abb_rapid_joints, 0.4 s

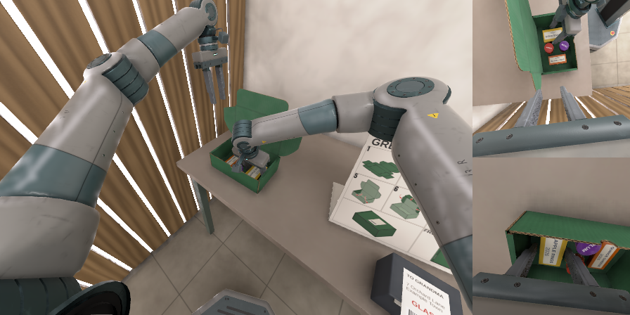R joints 102 3 -112 99 -101 79 122, 609 44 23, 34 -16 -93, 42 91 0, 68. L joints 103 24 -77 51 96 -111 -85, 747 238 268, -6 -12 -99, -91 42 0, 45. Torso joints 595. Base. Head 13 42. Camera 138 20 527, 72 17 -67, 23 -97 0
T_ROB_R: MoveAbsJ [101.9,2.9,-111.5,98.7,-101.1,78.9,122.4], vmax, fine, tool0;
T_ROB_R: g_MoveTo 68.0;
T_ROB_L: MoveAbsJ [102.9,24.1,-77.4,50.6,96.2,-110.6,-84.5], vmax, fine, tool0;
T_ROB_L: g_MoveTo 44.6;
Set_torso [595.2];
Set_base [0.0,0.0,0.0];
Set_head [13.1,42.0];

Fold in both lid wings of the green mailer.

T_ROB_R: MoveAbsJ [109.4,5.9,-105.8,100.0,-93.3,82.8,115.2], vmax, fine, tool0;
T_ROB_L: MoveAbsJ [104.5,22.6,-81.9,47.4,99.0,-108.7,-86.4], vmax, fine, tool0;
